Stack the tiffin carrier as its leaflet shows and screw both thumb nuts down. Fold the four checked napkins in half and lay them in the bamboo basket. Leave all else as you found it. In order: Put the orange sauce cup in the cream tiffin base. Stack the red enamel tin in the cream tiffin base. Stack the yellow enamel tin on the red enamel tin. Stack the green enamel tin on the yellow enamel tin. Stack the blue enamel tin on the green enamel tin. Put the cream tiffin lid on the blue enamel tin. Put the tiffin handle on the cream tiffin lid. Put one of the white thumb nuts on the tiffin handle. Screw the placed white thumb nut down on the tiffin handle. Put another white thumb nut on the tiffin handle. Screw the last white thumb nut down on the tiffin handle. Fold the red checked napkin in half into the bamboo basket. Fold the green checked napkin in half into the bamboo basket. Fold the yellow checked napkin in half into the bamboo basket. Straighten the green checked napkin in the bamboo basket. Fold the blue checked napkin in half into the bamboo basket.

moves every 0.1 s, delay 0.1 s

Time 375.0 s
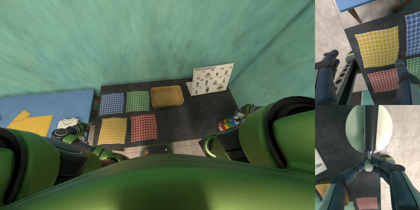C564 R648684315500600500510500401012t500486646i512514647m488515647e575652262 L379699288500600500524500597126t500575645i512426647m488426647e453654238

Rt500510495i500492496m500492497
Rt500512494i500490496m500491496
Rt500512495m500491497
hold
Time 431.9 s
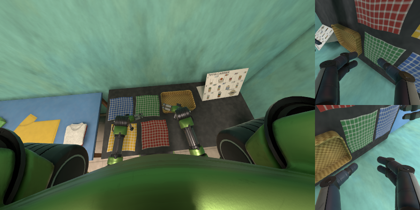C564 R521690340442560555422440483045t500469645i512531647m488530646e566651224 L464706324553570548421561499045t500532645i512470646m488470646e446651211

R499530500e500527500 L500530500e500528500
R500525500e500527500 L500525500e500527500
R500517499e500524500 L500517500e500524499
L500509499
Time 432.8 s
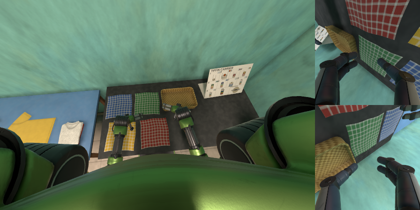C564 R521690340442560555422440483045t500469645i512531647m488530646e566649224 L464706324553570548421561499045t500532645i512470646m488470646e446650211

R499502498500498499500 L501501498500502501500
R497505496500496497500 L503503496500504502500
R494508492500492495500 L506505494500508504500
R492510489500489493500 L508506492500511506500
R491513486500486491500 L509508490500514507500
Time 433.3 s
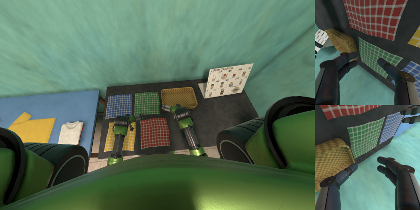C564 R520692338441563551421444477045t500469645i512531647m488530646e566649224 L466707322554572544418558505045t500532645i512470646m488470646e445650211

R489515483500483490500 L510510487501516509500
R489517481500482489500 L511511486501518509500
R490518480500481488500 L511511485501519510500
R491519480501480488500 L510511485500519510500
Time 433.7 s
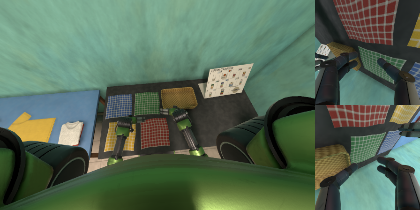C564 R516698332440570539420453462045t500469645i512531647m488530646e569649224 L469711318554577534416549521045t500532645i512470646m488470646e443649210

R492518480501480488500 L509511485500519510500
R493518480501480488500 L508511485500519510500
R494518480500480487500 L507511485501519510500
R495518480500480487500 L507510486501520510500
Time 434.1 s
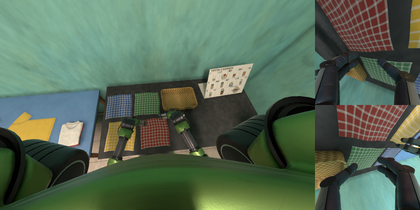C564 R514704325443578526425465443045t500469645i512531647m488530646e571649224 L472714313550583523417539540045t500532645i512470646m488470646e440649210

R497517480501480487500 L506510486501520511500
R498517480501480488500 L505510486501520511500
R499517481501480488500 L504510486501519511500
R500517481501480488500 L503509486501519510500
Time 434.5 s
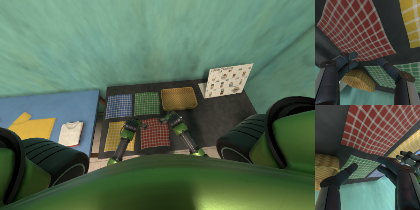C564 R513710319450586515436475427045t500469645i512531647m488530646e574648225 L473718308543589513424529558045t500532645i512470646m488470646e437649210

R500516481501480488500 L503509487501519510500
R502516482501480487500 L502509487501520510500
R502515482502480487500 L502509487501520511500
R503515483502480487500 L501508488502520511500
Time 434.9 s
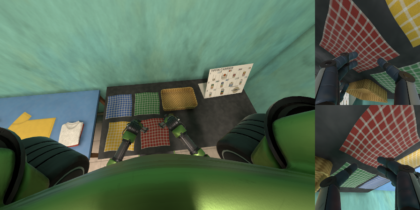C564 R514715313461592506451485414045t500469645i512531647m488530646e577648226 L474721304535594505436520574045t500532645i512470646m488470646e434648210

R504515484502480488500 L500508488502520511500
R505514485502480488500 L500508489502520511500
R506513486502479488500 L499507490502519511500
R506513486502479487500 L499507490502519511500
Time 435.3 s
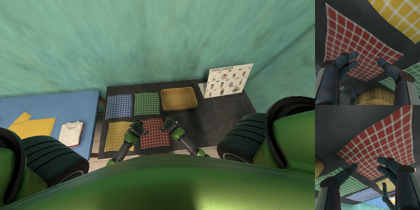C564 R515720308474596501471493405045t500469645i512531647m488530646e580647226 L474724300523597500452511587045t500532645i512470646m488470646e430648210

R507513487502479487500 L499506491502520511500
R507512488502480487500 L498506492502520511500
R508511489502480487500 L498505492502519511500
R507510490502482489500 L498505493502517510500
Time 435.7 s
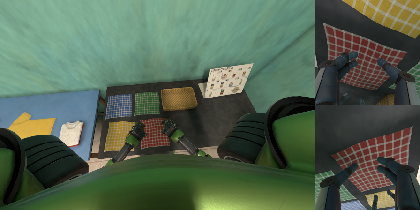C564 R518724304489599498493498400045t500469645i512531647m488530646e582647228 L473726297510599499472504596045t500532645i512470646m488470646e427647211

R506508492502484490500 L499504494502515509500
R505506494502488493500 L498503496501512507500
R504505495502491494500 L499503497501509505500
R503510497501494496500 L499508498
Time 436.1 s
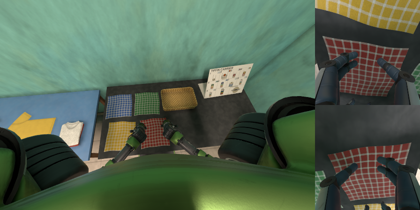C564 R520727302498600500509500400045t500469645i512531647m488530646e584647229 L472727296501600500486500599045t500532645i512470646m488470646e425647212

R501515498 L500513499500503501500
R500518499 L500517499
R500518500 L500518500
R500514500 L500515500
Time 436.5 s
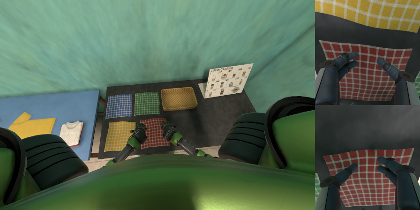C564 R521732301501600500511500401045t500469645i512531647m488530646e583647230 L472732295500600500489500599045t500532645i512470646m488470646e426648213

R500511500 L500511500
hold
hold
hold
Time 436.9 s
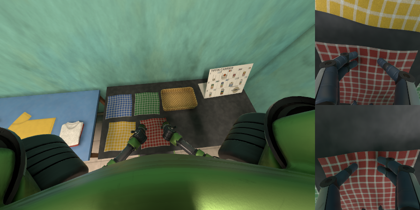C564 R521735301500600500511500401045t500469645i512531647m488530646e583648231 L472735296500600500489500599045t500532645i512470646m488470646e426648214

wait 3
R500500500
hold
hold
R500501500 L500501500
R500502500 L500502500
R500503500 L500503500
R500503500 L500503499
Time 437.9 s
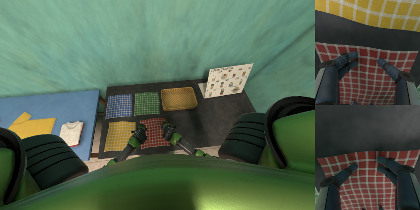C564 R521735301500600500511500401045t500469645i512531647m488530646e582648231 L472735296500600500489500599045t500532645i512470646m488470646e426648214

R501504500 L500503499
R501504500 L501503500
L501503500
R501504499 L501504500
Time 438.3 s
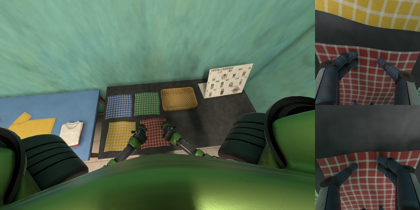C564 R521736302500600500511500401045t500469645i512531646m488530646e582648231 L472736296500600500489500599045t500531645i512469646m488469646e427648214

R501503500 L500503500500500500500
Li500500501m500500501
R500502500m500502501
hold
hold
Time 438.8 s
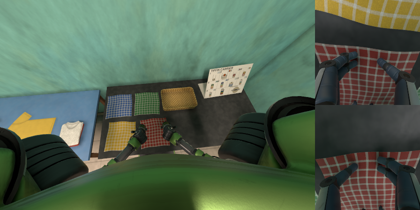C564 R521736302501600500511500401044t500469645i512530646m488530646e582648231 L472736296500600500489500599045t500531645i512469646m488470646e427648215

Lt500500501
Ri500500501m500502501
hold
Rt500504500i500496501m500497501 Lt500496500i500504500m500504500
Ri500495500m500496500 L501503499t500495500i500505500m500505500
Rt500505500m500495500 L501502499t500494500
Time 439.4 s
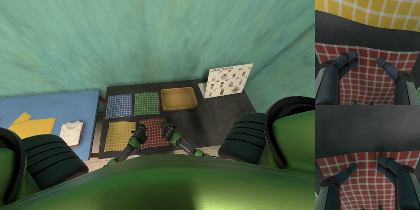C564 R521736302501600500512500401041t500471645i512529647m488528647e582648231 L472736296500600500489500599043t500530646i512470647m488470647e427648215

Rt500505500i500495500m500495500 Lt500499500i500505500m500506500
R501502501i500495500m500495500 L500503500i500505500m500506500
Rt500505500 Li500506500m500506500
Rt500505500i500494500m500494500 Lm500506500
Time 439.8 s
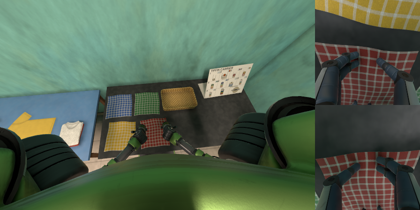C564 R521736301500600500511499401035t500476645i512528647m488527647e582648231 L472736296500600500489500599039t500530646i512473647m488474647e426648215

Rt500504501 L500502501i500506500m500506500
R500502502t500505500m500494499 Li500506499m500507499
R500502502t500505500i500499499m500498499 Li500507499m500502499
Rt500506499 Li500506499
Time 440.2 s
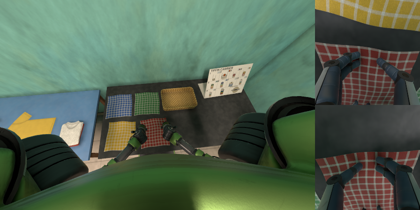C564 R521736302500600500511499401027t500482646i512528647m488523647e582648231 L472736296500600500489500599035t500530646i512478647m488477647e426648215

Rt500505500 Li500505500
Rt500505500i500499500m500501500 Li500505500
Rt500505500i500499500 L500502500
Rt500506500 L500503500i500505500
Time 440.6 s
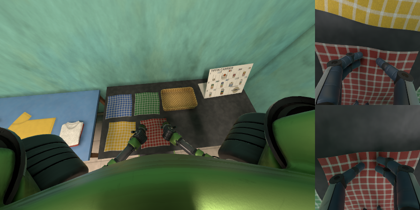C564 R520736302500600500511500401024t500486646i512529647m488525646e582648231 L472736296500600500489500599032t500528646i512481647m488477647e426648214

R501503499t500506500 Li500505500
Rt500502499 Lt500495499i500504499m500503499
Rt500510495i500492498m500493498 Lt500485496i500511496m500510497
Rt500518490i500484496m500485496 L499502500t500477491i500518493m500517494
Rt500522487i500480494m500481494 Lt500478491i500520492m500517494
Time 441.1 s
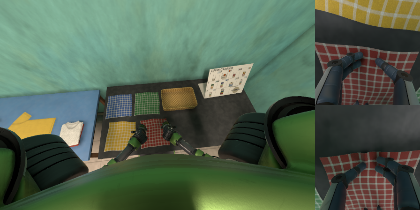C564 R521736302500600500511500401014t500493644i512527646m488521645e582648231 L472736296500600500489500599018t500520643i512486645m488483645e427648215

Rt500515491 L500501500t500485494i500514495m500513496
R500501500t500509496i500489497m500490497 Lt500492498i500509498m500509498
R500500500 L500500500t500510508i500494506m500494506
Rt500508497m500491497 Lt500509508i500495506m500494506
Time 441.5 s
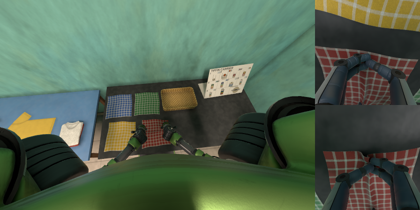C564 R521737301500600500511500401000t500506637i512515643m488511643e582648231 L472737295500600500489500599000t500505639i512499642m488496641e426648214

Rt500509496i500490497m500490497 Lt500506506i500497504m500496505
L500500499t500499502i500501502m500501502
Rt500510495i500489497m500489496 Lt500497501i500503501m500503501
Ri500488496 Lt500496501i500503501m500504501
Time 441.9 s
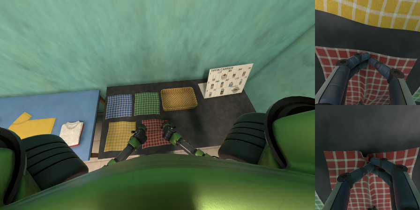C564 R521737302500600500511500401000t500506639i512515644m488511644e582648231 L472736296500600500489500599000t500511645i512497646m488493646e426648214

Rt500511494m500488495 Lt500495500m500505500
Lt500494500m500506500
Ri500487495 Lt500493499m500502499
Li500502499m500503499
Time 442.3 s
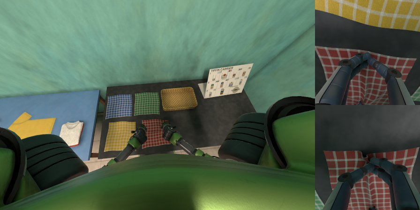C564 R521736302500600500511500401000t500507639i512515644m488511644e582648231 L472736296500600500489500599000t500508647i512498647m488495648e426648214

Rt500511493 Lt500488493i500510495m500510495
Lt500480488i500517491m500516492
Lt500476484i500521488m500520489
Lt500478486i500520489m500518490
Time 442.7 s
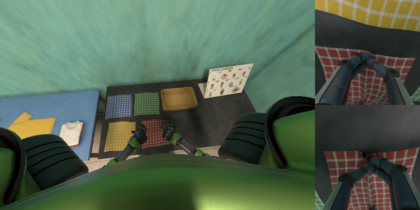C564 R521736302500600500511500401000t500507639i512514644m488511644e582648231 L472736296500600500489500599000t500503644i512499647m488499646e426648214

Lt500480488
Lt500480488
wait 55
R500499499 L500498501
R500497499 L500495501t500491494i500508495m500507496
R500496500 L500493500t500516501i500483501m500483501
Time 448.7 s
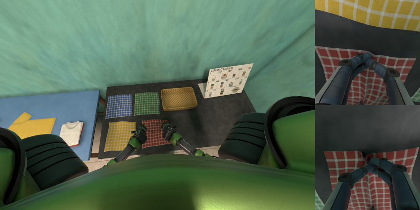C564 R521736301500600500511500401000t500507639i512514644m488511644e582648231 L472736296500600500489500599000t500502643i512500646m488500646e426648214

R500495500m500487495 L501493500t500534503i500461501m500467502
L506495499t500539503i500465502m500462502
L511498499t500529501i500476500
L511499500i500485499m500484499
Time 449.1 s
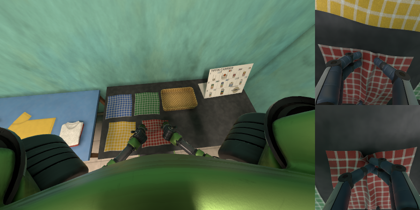C564 R521735301500600500511500401000t500507639i512512644m488510644e583648230 L473734295500600500489500599050t500535646i512468648m488468648e426648215

L507500499500501500500
hold
hold
hold
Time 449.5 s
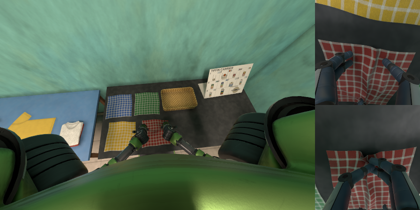C564 R521735301500600500511500401000t500507639i512512644m488510644e583648230 L475734295500600500489500599069t500544646i512457647m488458647e425648216

L499502501
L499504502
L499505502
L499505501
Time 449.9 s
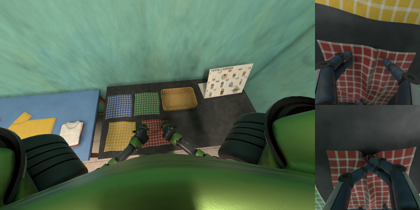C564 R521735301500600500511500401000t500507639i512512644m488510644e583648230 L475735296500600500490500599070t500544646i512457647m488457647e426649216

hold
hold
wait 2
L500501500
L500502500
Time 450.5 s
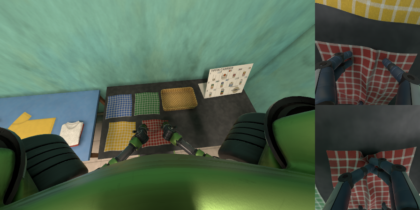C564 R521735301500600500511500401000t500507639i512512644m488510644e583648231 L475736296500600500489500599070t500544646i512457647m488457647e426649216

L500503500
L500503500
hold
hold
Li500501500
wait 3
Lt500492500i500509500m500508500
Lt500488500i500512500m500512500
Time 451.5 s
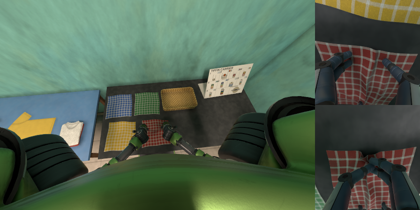C564 R521735301500600500511500401000t500507639i512512644m488510644e583648231 L475736296500600500490500599070t500544646i512457646m488457647e427649216

Li500512500
Lt500488500i500499500m500500499
L500502500t500488500i500497500m500497500
Lt500488500
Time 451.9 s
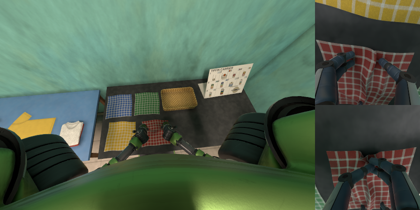C564 R521735301500600500511500401000t500507639i512512644m488510644e582648231 L475736296500600500490500599054t500533646i512461647m488462646e427649217

Lt500496499i500504500m500505500
L499503497t500488495i500514498m500515498
Lt500479491i500522496m500522496
Lt500478492i500523496m500522496
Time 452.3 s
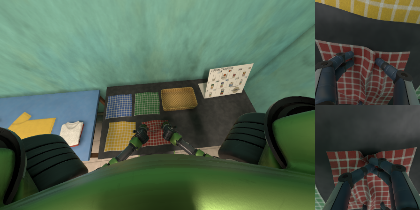C564 R521735301500600500511500401000t500507639i512512644m488510644e582648231 L475736296500600500489500599039t500522643i512465646m488467646e426649216

Lt500483494i500519496m500517496
L500501501t500489497i500513497m500513497
L500501500t500492498i500510498m500510498
L500502500t500497501i500505500m500505500
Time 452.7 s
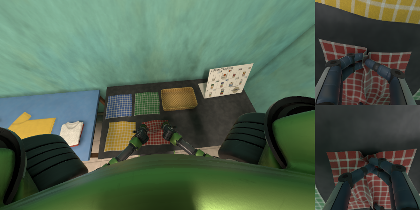C564 R521735301500600500511500401000t500507639i512512644m488510644e583648230 L475737296500600500489500599000t500501636i512487642m488488641e427649216

L500502499t500502504i500501502m500500502
L500503499t500504504i500499502m500498502
L500504499t500505504i500498502m500497502
Lt500505503i500497502
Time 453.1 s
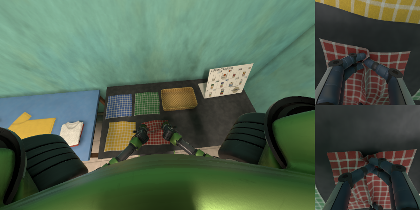C564 R521735301500600500511500401000t500507639i512512644m488510644e582648231 L475737296500600500489500599000t500503640i512488643m488489643e427649217

L500503500t500505504i500496503m500495503
Lt500505503i500495503
Lm500494503
L500503499
Lt500505503
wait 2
Lt500502501i500498501m500498501
Lt500498499i500501500m500501500
Lt500494497i500505499m500504499
Lm500504499
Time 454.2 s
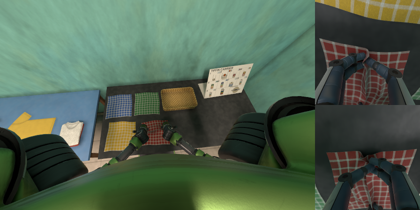C564 R521735301500600500511500401000t500507639i512512644m488510644e583648231 L475737296500600500490500599000t500504642i512488644m488489644e427649217

Lt500495498
Lt500495498
hold
hold
Lm500504500
Lm500504499
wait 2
R500498500 L500501500
R501496500 L500499500
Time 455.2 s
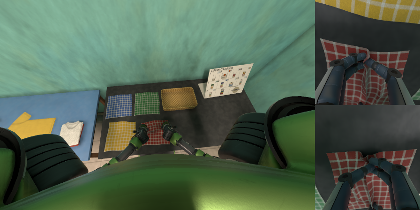C564 R521735301500600500511500401000t500507639i512512644m488510644e583648231 L475737296500600500490500599000t500503642i512489644m488490644e427649217

R501493500 L500495500i500504499
R501490500 L500491500t500495498
R500487500 L499487499
R500484499 L499483499t500495498i500504499m500504499
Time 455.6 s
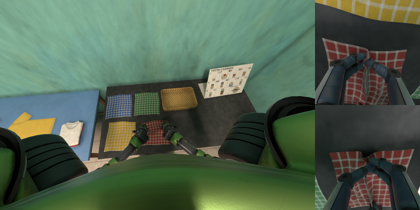C564 R521732301500600500511500401000t500507639i512512644m488510644e583647229 L475735296500600500489500599000t500502642i512489644m488490644e426649216

R500481499 L499480499
R501479499 L500478500i500505499
R501477500 L500476500t500494498m500505499
R501476500 L499474500
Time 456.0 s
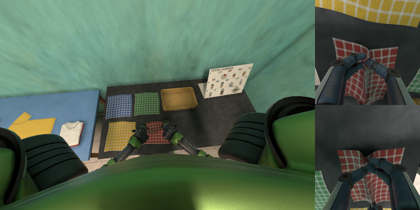C564 R521725301500600500511500401000t500507639i512512644m488510644e585647228 L475728296500600500489500599000t500503642i512489645m488490645e425648214

R501475500 L499473500i500505498
R501474500 L499473500t500493497i500506498m500506498
R501475500 L499473500
R500475501 L500473500
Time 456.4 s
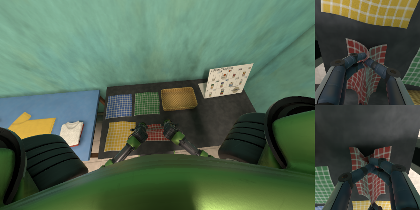C564 R521717301500600500511500401000t500507639i512512644m488510644e586646227 L474719296500600500489500599000t500502643i512489645m488490645e424647212

R500476502 L499474502i500507498
R499477505 L499474504
R499478507 L498475506
R498479509 L498476508t500492496
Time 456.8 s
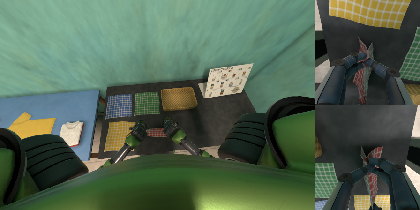C564 R521709303500600500511500401000t500507639i512512644m488510644e585646226 L474710297500600500489500599000t500502643i512489645m488490645e424647211

R498479511500501500500 L497478511m500507497
R497480513 L497479513
R497481515 L497480515
R497482516 L496481517
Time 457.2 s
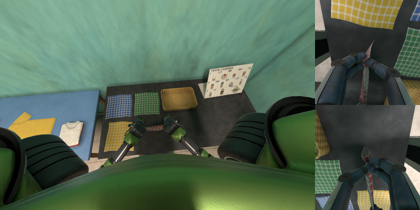C564 R520703307500600500511500401000t500507639i512512644m488510644e582647227 L473703301500600500490500599000t500502643i512489645m488490645e427648212

R497483517 L496482518
R496484517 L496483518
R496486516 L496485516
R497487514i500489496 L497486515
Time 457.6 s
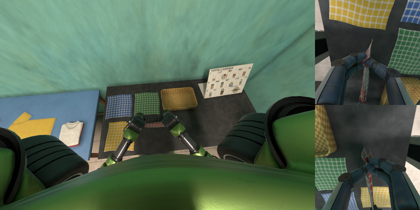C564 R519697312500600500511500401000t500507639i512512644m488510644e577649230 L472698307500600500489500599000t500502643i512489645m488490645e432649215

R498489512 L497488512
R498491510t500511493 L498490511
R498493507 L498492508
R499495505t500512493 L499494506
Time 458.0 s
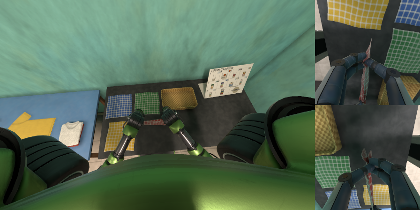C564 R518694316500600500511500401000t500507639i512512644m488510644e574650232 L471694311500600500490500599000t500502643i512489645m488490645e435651217

R499496503i500489495
Ri500488495m500487494
hold
hold
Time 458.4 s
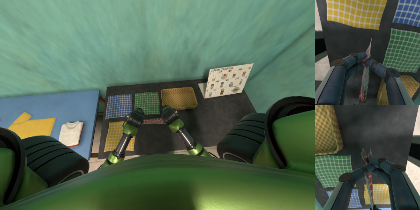C564 R518693317500600500511500401000t500508640i512512644m488510645e573651233 L471693312500600500489500599000t500502643i512489645m488490645e435651218

hold
hold
hold
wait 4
B500495500
